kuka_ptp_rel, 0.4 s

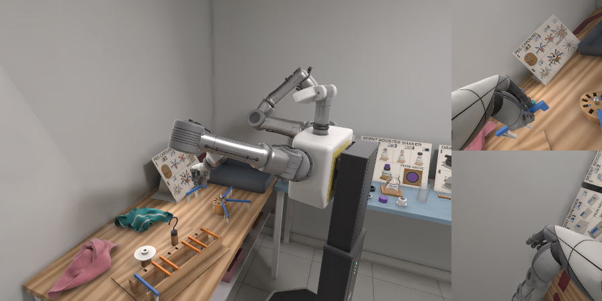R joints 90 10 47 131 -54 -98 65, 440 -541 654, 95 -30 8, -24 -88 -42, 104, tips 9 -10 133, 25 112 135, 7 113 135, -11 113 131. L joints 103 77 -105 131 -127 60 -90, 525 235 234, 7 2 -100, -100 -1 -7, 4, tips 17 -41 134, 26 -60 135, 6 -61 135, -11 -47 60. Torso joints 774. Base. Camera -325 1138 893, 57 -74 -36, -79 -61 0

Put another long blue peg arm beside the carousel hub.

R: PTP_REL {A1 0.07, A2 -0.01, A3 -0.11, A4 0.07, A5 -0.10, A6 -0.08, A7 -0.06}
L: PTP_REL {A1 -3.69, A2 -12.43, A3 0.03, A4 -7.11, A5 -4.43, A6 -10.07, A7 -6.65}
L: GRIP(0.0)
